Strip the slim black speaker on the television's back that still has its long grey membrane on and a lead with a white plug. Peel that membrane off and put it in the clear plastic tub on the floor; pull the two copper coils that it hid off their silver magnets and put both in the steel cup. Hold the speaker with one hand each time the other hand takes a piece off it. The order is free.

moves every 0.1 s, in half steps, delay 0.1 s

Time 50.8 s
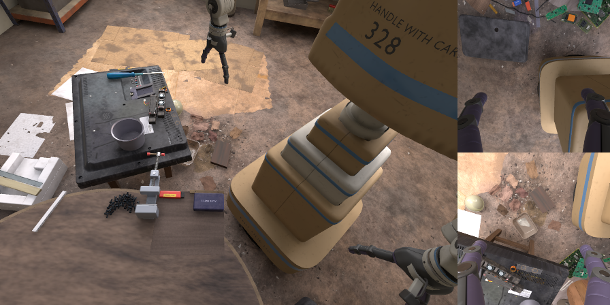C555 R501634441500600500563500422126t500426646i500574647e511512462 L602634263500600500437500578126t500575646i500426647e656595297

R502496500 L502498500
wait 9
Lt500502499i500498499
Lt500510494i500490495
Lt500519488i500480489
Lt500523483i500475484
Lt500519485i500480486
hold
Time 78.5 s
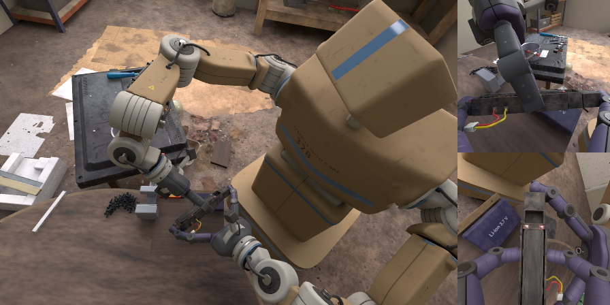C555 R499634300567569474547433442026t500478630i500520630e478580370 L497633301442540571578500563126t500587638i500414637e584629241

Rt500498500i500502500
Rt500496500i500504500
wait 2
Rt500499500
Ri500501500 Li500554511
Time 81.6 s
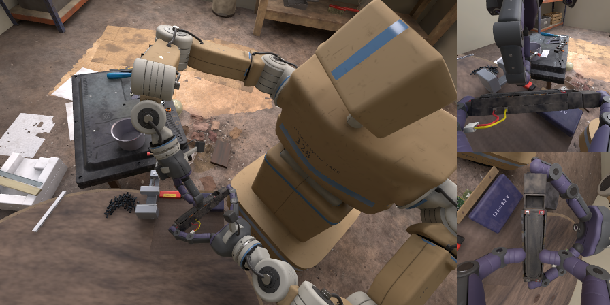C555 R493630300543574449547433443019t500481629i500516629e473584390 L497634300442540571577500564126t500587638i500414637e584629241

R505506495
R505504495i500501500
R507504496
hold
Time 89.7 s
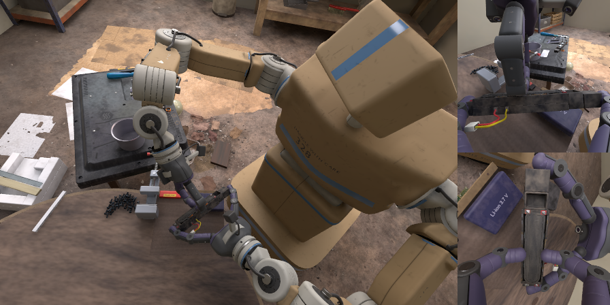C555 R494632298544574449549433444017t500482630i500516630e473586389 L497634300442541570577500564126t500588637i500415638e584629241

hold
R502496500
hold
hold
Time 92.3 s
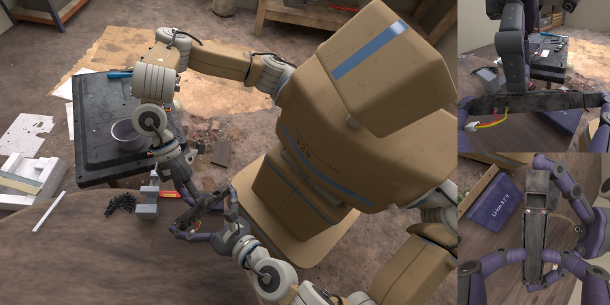C555 R493631299543574449549433444016t500483631i500516631e473585390 L497634301442541570577500564126t500588637i500415638e583629241

hold
R501494502t500510494i500486493
R501494502t500506498i500493498
R499492504t500499503i500502506
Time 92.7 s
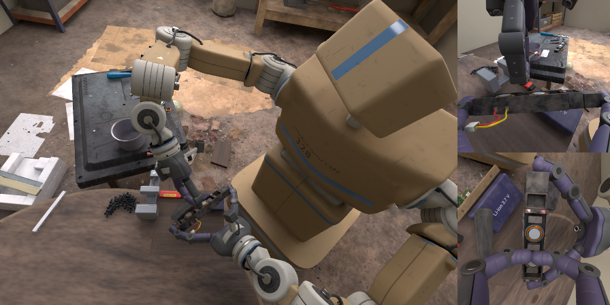C555 R493630300543574449549433444000t500491627i500504625e473585390 L497634300442541570577500564126t500588637i500415638e583629241

Rt500501503i500501505
Rt500502502i500500504
Rt500504501
Rt500488500i500515501 L510496492
Rt500484501i500519500 L522496476
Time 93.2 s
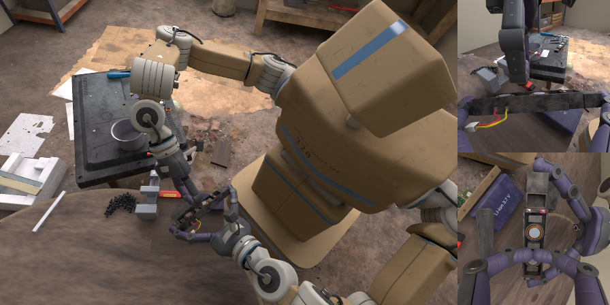C555 R493630300543574449549433444000t500491631i500505631e473584391 L497634301442541570577500564126t500588637i500415638e583629241

R500500502505500503500i500517500 L533498463
R493508504515500508500 L542498454e541498465
R490516506522500509500 L544496451e549492458
R488522507530498513500t500499499 L547496449
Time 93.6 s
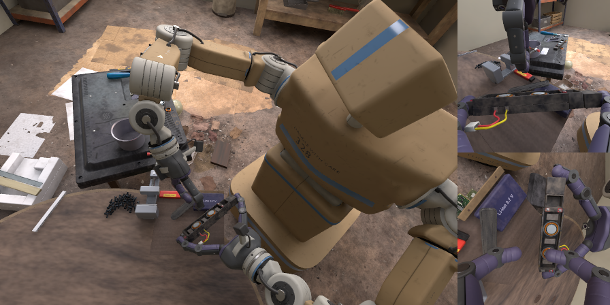C555 R492631300542577453550437441030t500476632i500523631e473583388 L503634293442541570577500564126t500588637i500415638e590630236

R484526508533498516500e528456433 L542498452
R484524508533498516500e539450429 L537498457e542490471
R483524510533500516500t500500499e545454424 L527498471e533484475
R484524508533500516500e550466419
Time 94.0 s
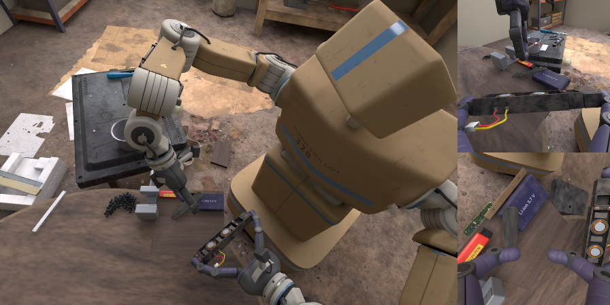C555 R488637303535590473556457429032t500475631i500524631e479574376 L511634283441540570577500564126t500588637i500415638e600629228

R484524508531500516500e554476418
R486518507526500512500e549486429
R492510506518498510500
hold
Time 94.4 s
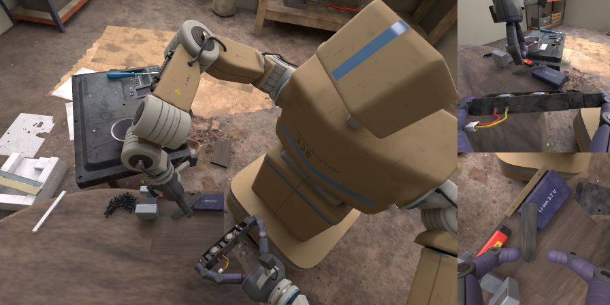C555 R484643305526596494559479422032t500475630i500524631e489567361 L513634281442540571577500564126t500588637i500415638e602628227

R501500502
hold
R501498502
L502496500
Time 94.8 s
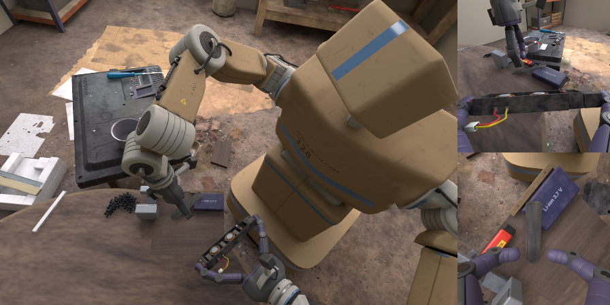C555 R483643305524597498560483422032t500475630i500524631e491567358 L513634281442541571577500564126t500588637i500415638e602628227

R503500503i500499499
R511508507505498503500t500503499i500494498
R519518508511494507500t500501500i500499500e518500477
R519522508508494508500t500504499i500493498e517500479
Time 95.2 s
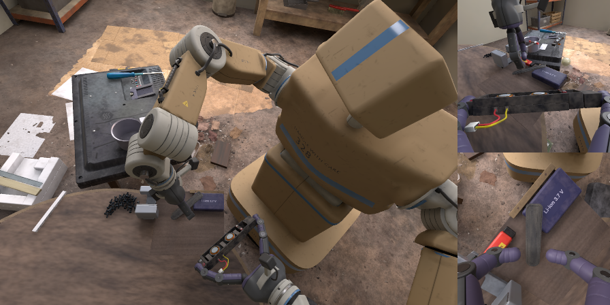C555 R484645306522597501561487422028t500477629i500521630e491567357 L513633281442541571577500564126t500588637i500415638e602628226

R515520508505496505500t500500501i500501501
R511518507503498503500
R507512504t500499501
R503506503
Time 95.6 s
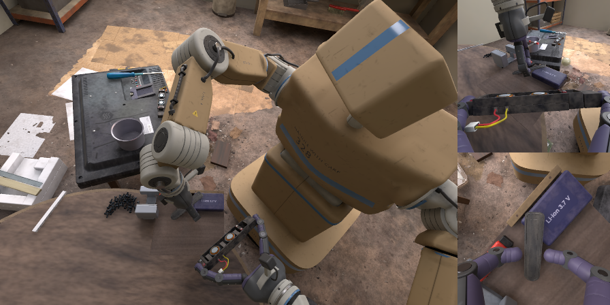C555 R487650307519598506564492424027t500477630i500521630e492567355 L513634281442541571577500564126t500588637i500415638e602628227

hold
hold
R501492502
R503484503
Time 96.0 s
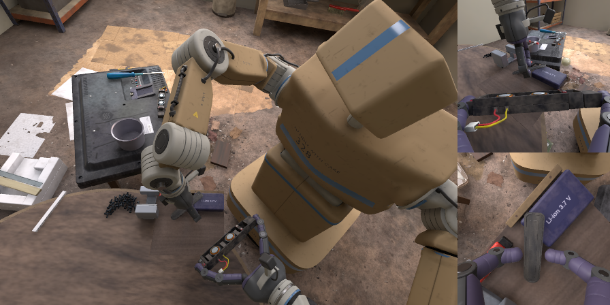C555 R487650307519598506564492424027t500478630i500521631e492568355 L513634281442540571577500564126t500588637i500415638e602628227

R507482506496502499500
R511484513494502501500
R516490518489502502500
R520496519487502501500
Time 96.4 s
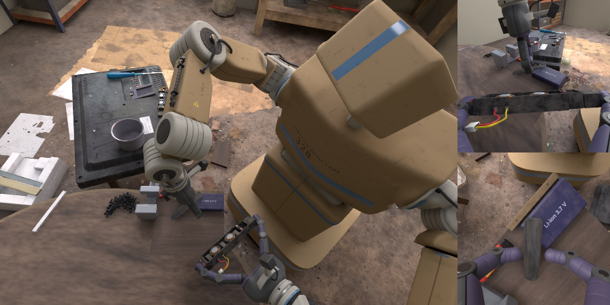C555 R489647308518598502563490423028t500477630i500521631e491566359 L513633281442540571577500564126t500588637i500415638e602628227

R519502517489502502500
R513504513491502502500
R506504508
R503504503
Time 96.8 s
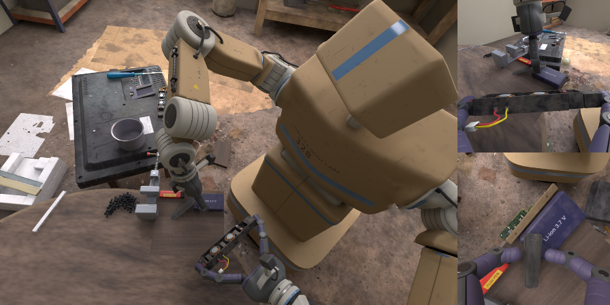C555 R492648311516599495562486423028t500477630i500521631e485566368 L513633281442540571577500564126t500588637i500415638e602628226

hold
R501500502
hold
Ri500501500
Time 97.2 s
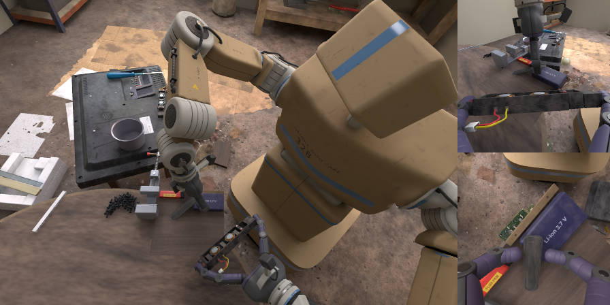C555 R492649311517598495562485423028t500477630i500522630e485567369 L513633281442541571577500564126t500588637i500415638e602628227

R501500502499502498500
R501500502495502495500
R501500502491502494500i500501501
R502500500493502494500
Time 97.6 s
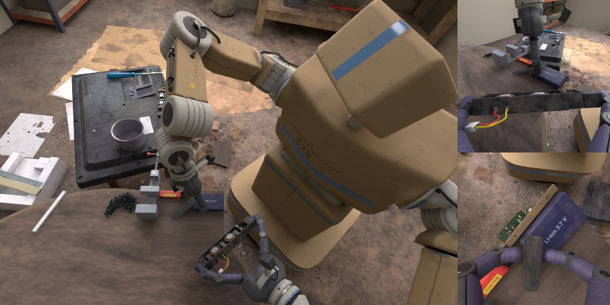C555 R492649311519598492561482423028t500477630i500522630e483568370 L513634281442540571577500564126t500588637i500415638e602628227

hold
Lt500465512i500555510
hold
Rt500505500i500496501
hold
Rt500505500i500496501
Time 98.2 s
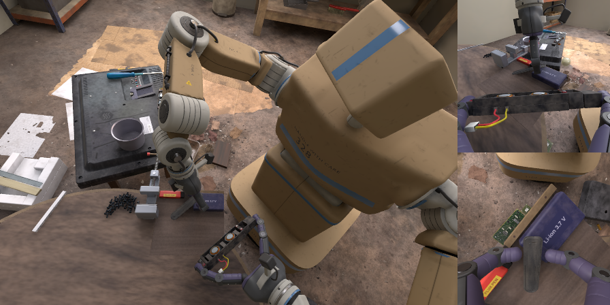C555 R492649311521597490560479423027t500478630i500521630e482569373 L513633281442541570577500564126t500588637i500415638e602628227

Rt500503500i500495501
Rt500498499i500495500
Rt500499499i500499500
Rt500501498i500497498
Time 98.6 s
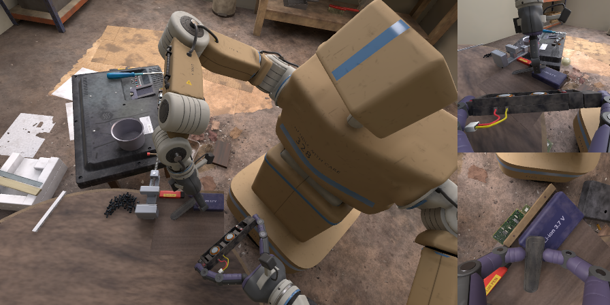C555 R492649310521597489560479423020t500482631i500518631e482569373 L513633281442541570577500564126t500588637i500415638e602628227

Rt500503499i500496498
Rt500503499
Ri500496499
Rt500502499
